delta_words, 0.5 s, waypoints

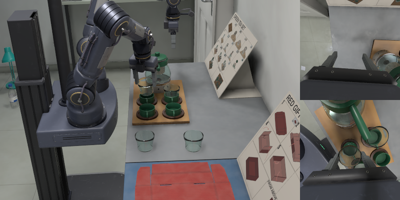R -45 759 1563, 5 99 13, 93 1 -37, 69. L 90 718 1914, 0 100 -1, -3 -1 -100, 80. Base. Camera 871, -2 48 88, 100 3 0

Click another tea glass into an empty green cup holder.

R down 15 near 1 tipnear 1 close 10 L right 1 down 1 tipaway 0 B500500500
